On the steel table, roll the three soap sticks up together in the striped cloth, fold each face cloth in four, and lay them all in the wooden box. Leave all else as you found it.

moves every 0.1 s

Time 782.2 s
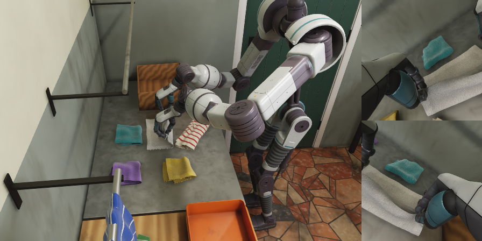C537 R478754612499600500400499491000t522544654i532564655m506564654e591741678 L482752563499600500599501511001t523450651i530428654m506429654e558662466

R488511499500500497500 L489511499500500497500
R488511499501500496500 L488511499501500497500e494499507
R488511499501500496500 L488511498501500497500
R488510499500500497500 L488510498500500497500
R489512499500500497500 L490512499500500497500
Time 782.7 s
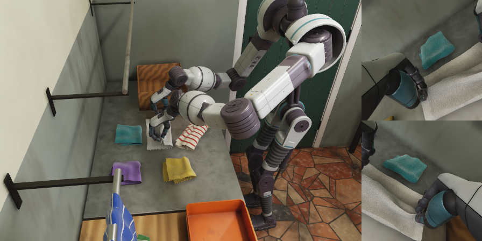C537 R472760612506600501401506491000t522544654i532563655m506564654e585739675 L476758562505600500599495511001t524450651i530428654m506429654e555662470

R489510499500500498500 L489510499500500497500
R489507499500500498500 L489507498501500498500
R490508499500500498500 L490507499501500498500
R491508499500500498500 L491508499500500498500
R492506499500500498500 L491506499500500498500
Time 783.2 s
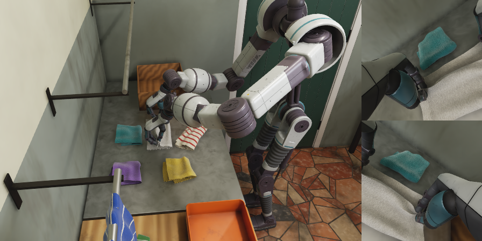C537 R467765611511599501401511491000t522544654i532563655m506564654e581738672 L470763562510599501599490511001t524450651i530428654m506429654e552664474

R493505500 L493505499
R495504500500500499500 L495503499
L498502500
R499500500 L499500500500500500500
hold
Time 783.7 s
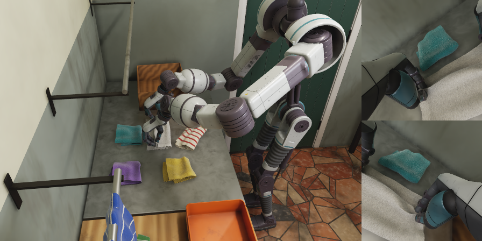C537 R465766611512599501401512491000t522544654i532563655m506564654e579737671 L468765561511599501599489511001t524450651i530428654m506429654e551665475

hold
hold
R499497499 L499497500
R498495499 L498495500
R497493500 L497493500e497493499
R498494500 L498494499
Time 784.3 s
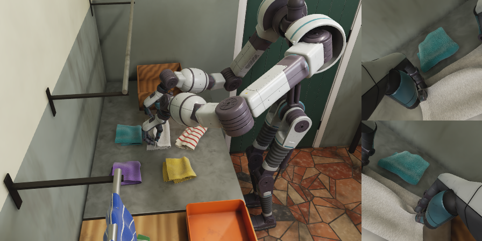C537 R464764611512599501401512491000t522544654i532563655m506563654e578737671 L467763561511599501599489511001t524450651i530428654m506429654e551663475

L499496500500500499500
R499498500
hold
hold
Rt502523492i497486495
Rt501512495i498497498m499504499 L499500500t499499499i499500499m500495500
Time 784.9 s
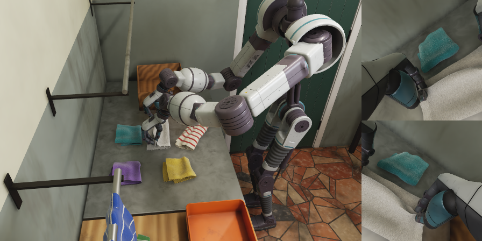C537 R464764611512599501401512491000t522545654i531564655m506563654e577737671 L467762561512599501599488511001t524450651i530428654m506429654e550663475

Rt500490500i499514501m499517501 Lt498522503i500480502m500484501
Rt500474500i500530500m500531501 Lt498538503i500473502m500471501
Rt500470501i500528500m500524501 Lt499536502i500475501
Rt500481500i500519499m500516500 Li500483499m500482500
Rt500494499i500509499m500507499 Lm500491500
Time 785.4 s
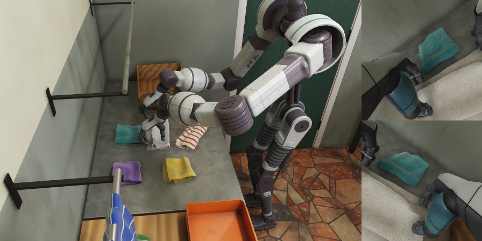C537 R464764611512599501401512491055t522519653i530594655m506594655e577737671 L467762561512599501599488511069t522488654i530398655m506399655e550663475

Rt500499500m500504500
hold
hold
hold
R499500500
L499500500
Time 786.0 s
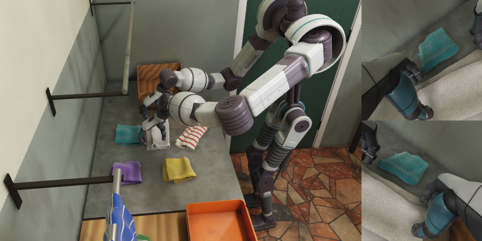C537 R464764611512599501401512491060t521517653i530598654m506598655e577737671 L467762561512599501599488511076t522490653i530394654m506394655e550663475

R499499500 L499499499
R499499500 L499499500
L499499500
R499500499 L499500500
L498499500
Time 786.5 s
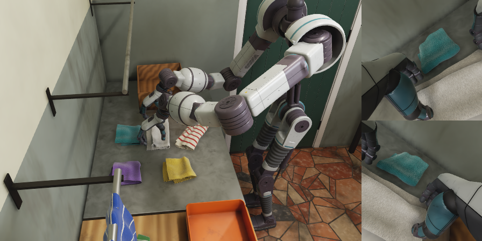C537 R463763611512599501401512491060t521517653i530598654m506598655e576736670 L467762561512599501599488511076t522490653i530394654m506394655e550662475

R498499500
R498498500 L499498500
R499497500500500501500 L499497499500500501500
R500495500 L499496499
R500494500500500501500 L500495500500500501500
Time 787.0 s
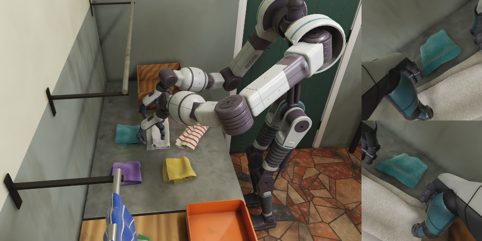C537 R463762611511599501401511491060t521517653i530598654m506598655e576736670 L466760561511599501599489511076t522490653i530394654m506394655e550662475

R500493500500500502500 L500493501500500502500
R501491500500500503500 L501490501500500503500
R503486500500500504500 L503486500499500504500
R504481500499500505500 L504481500499500505500
R505480501499500506500 L505479500499500506500e505491491
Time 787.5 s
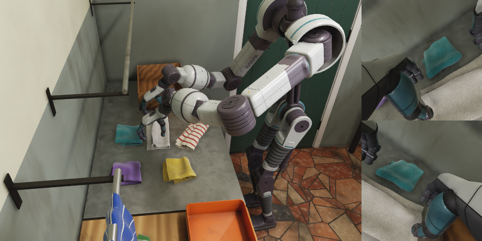C537 R463755611504600500401504490060t521517653i530598654m506598655e577737672 L467753561504600500599496511076t522490653i530394654m506394655e552660472

R506480501500500506500 L506480501499500506500e505491491
R505482501500500505500 L505483501500500506500e505494493
R503486500500500504500 L503487501500500504500
R502493500 L502493500
R501499500500500501500
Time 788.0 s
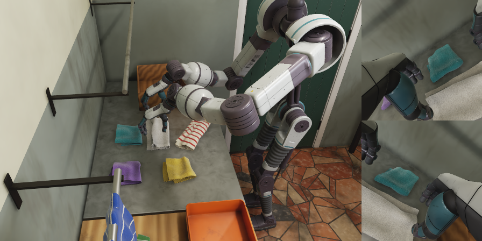C537 R465748611497600500401497491060t521517653i530598654m506598655e580737674 L469746561497600500599503511076t522490653i530394654m506394655e554657469

hold
hold
hold
hold
R500496502 L498501503t500495500i500504500m500504500
R500492505500500501500 L497503507t500492500i500508500m500507500
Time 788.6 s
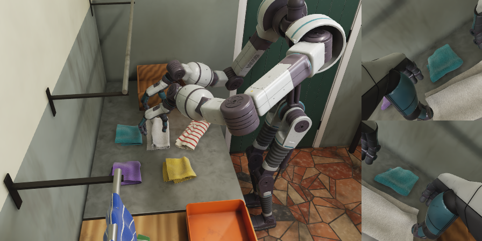C537 R465747611496600500401496491060t521517653i530598654m506598655e580737674 L468746562497600500599503511074t522489653i530395654m506395655e554658469

R499487509 L496505510t500489500i500510500m500510500
R500486511499500501500e498497511 L495506511500500499500t500496500i500505500m500505500
R500483512499500502500 L494507512t500497500i500505500m500506500
R500482512500500502500 L494508513500500499500t500497500
R500481512500500502500 L495510512500500499500
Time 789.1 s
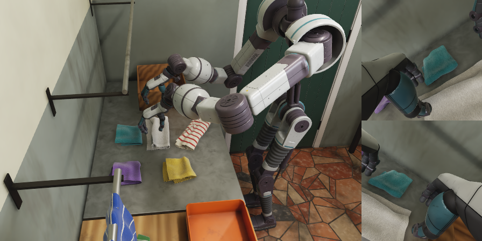C537 R465739617493600499401493491060t521517653i530598654m506598655e579736679 L466750568498600500599502511054t522480654i530406654m506406655e550660475

R500480513500500502500 L495509511500500499500
R501481513500500502500 L496510509500500499500t500493499i500506499m500503499
R501482512500500502500 L497510507t500499500i500501500m499500500e495503509
R500483511 L499511505
R500484511500500501500 L499512502
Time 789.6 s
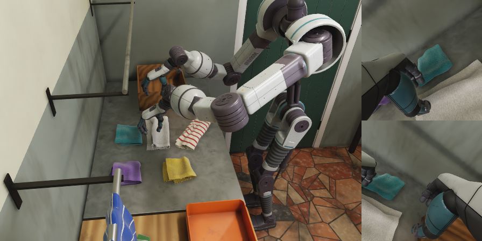C537 R465729623490599499401490491060t521517653i530598654m506598655e578734683 L464755572500600500599500511048t522476653i530408654m506407655e547663480

R501484511500500502500 L500515501m500499500
R501484511 L500516501i500499500
R501484511500500501500 L500515502
R501485510500500501500 L500514502
R501489508 L500513501e499505504
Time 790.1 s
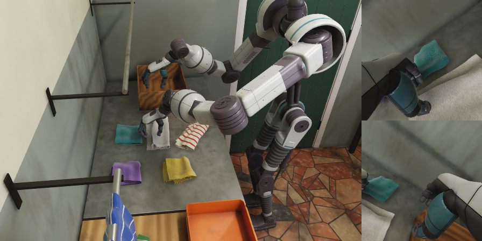C537 R465721629487599499401487491060t521517653i530598654m506598655e577732687 L464763573500600500599500511050t522477653i530407654m505407655e547668482

R500492505 L500510499
R500495503 L500505499
R500498501500500501500
L500500500
hold
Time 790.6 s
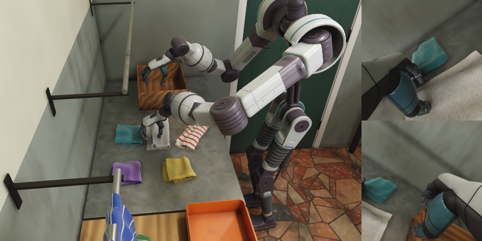C537 R466719630486599499401486490060t521517653i530598654m506598655e576732688 L464766573500600500599500511050t522477653i530407654m505407655e547669483

hold
R500501500
hold
R500501500
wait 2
Lt500496500i500503500m500504500
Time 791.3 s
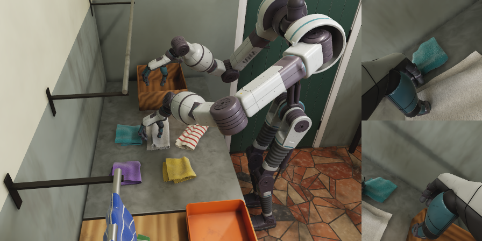C537 R466719630486599499401486490060t521517653i530598654m506598655e577732688 L464765573500600500599500511050t522477653i530407654m505407655e547669483

Lt500495500i500505500m500505500
Lt500495500m500505500
Lt500495500i500504500m500505500
Lt500496500i500504500m500505500
Lt500495500i500504500m500505500
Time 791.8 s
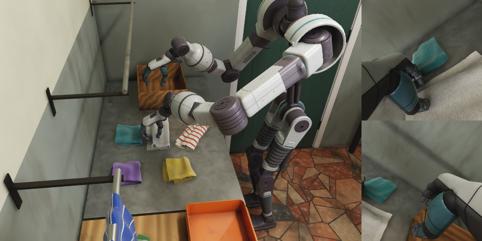C537 R466719630486599499401486490060t521517653i530598654m506598655e577732688 L464765573500600500599500511036t522470654i530413654m506414655e547669483

Lt499495500i500504500m500506500
Lt499495500i500504500m500506500
Lt500495500i500504500m500506500
Lt500495500i500504500m500506500
Lt500495500i500504500m500506500
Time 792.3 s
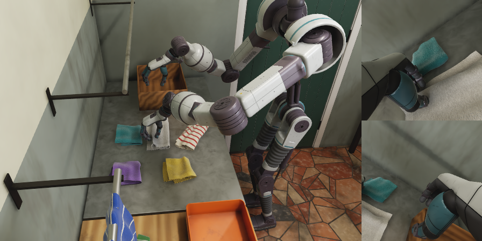C537 R466719630486599499401486490060t521517653i530598654m506598655e577732688 L464765573500600500599500511020t522463654i530420654m506424655e547669483

Lt500495500i500505500m500506500
Lt500495500i500505500m500506500
Lt500494500i500505500m500506500
Lt500494500i500505500m500506500
Lt500494499i500505500m500506499
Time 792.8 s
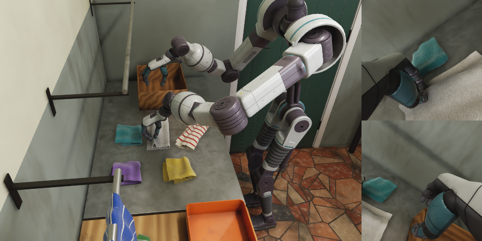C537 R466719630486599499401486490060t521517653i530598654m506598655e577732688 L464765573500600500599500511004t522455654i530427655m506433655e547669483

Lt500494499i500505500m500506499
Lt500494500i500505500
Lt500498500i500506500
Lt500499499i500507499m501504499
Li500508499
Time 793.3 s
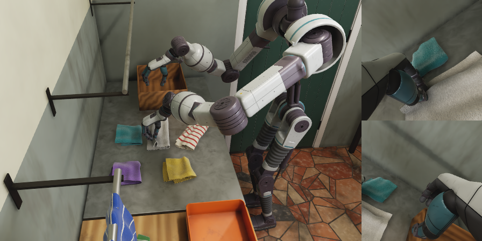C537 R466719630486599499401486490060t521517653i530598654m506598655e577732688 L464765573500600500599500511000t522455655i530433656m505437655e547669483

Lt500490498i500504499
Lt500485497i499505498m500503498
Lt500482496i499506497m500504498
Li499508496m500505497
Lt501485495
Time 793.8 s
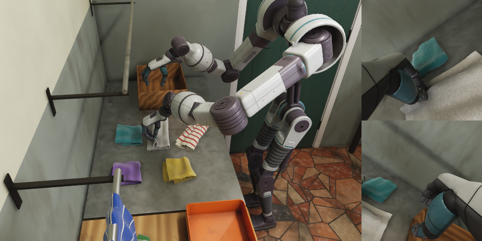C537 R466719630486599499401486490060t521517653i530598654m506598655e577732688 L464765573500600500599500511000t522452655i530432656m505436656e547669483

Li500510497m501506497
hold
hold
L501498500499500503500
L503495500499500506500
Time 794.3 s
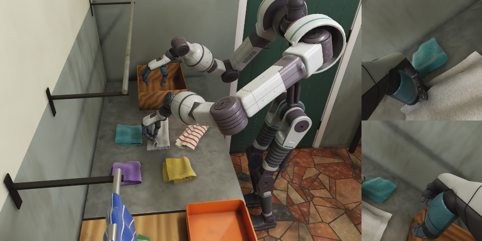C537 R465719630486599499401486490060t521517653i530598654m506598655e577732688 L464765573498600499599502511000t522453655i530434656m506437655e547669483

L505492500499500509500
L505490500499500512500
L505491501498500513500
L506492501498500513500e506507495
L505493501498500513500e506506495
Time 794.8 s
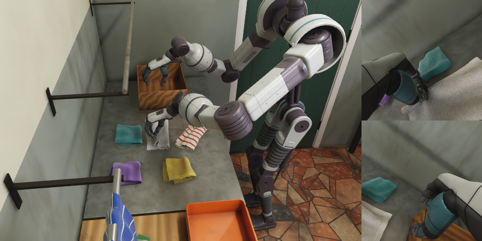C537 R466719630486599499401486490060t521517653i530598654m506598655e577732688 L466760573478597497597522510000t522453655i530434656m506437655e551672479

L505494501499500513500e507508496
L505495501499500512500
L505497501498501512500
L504498500498500512500
L504499500499500511500
